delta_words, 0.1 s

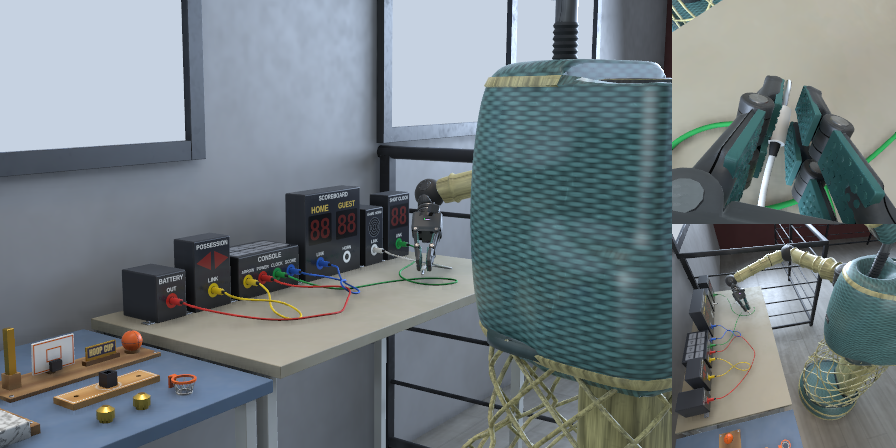R 232 450 2272, -14 69 -71, -98 0 19, 14. Base. Camera 515, 0 15 99, 100 0 0

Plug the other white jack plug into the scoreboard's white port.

R left 4 up 16 away 3 tipnear 1 cw 10 tipleft 1 close 13 B500500500
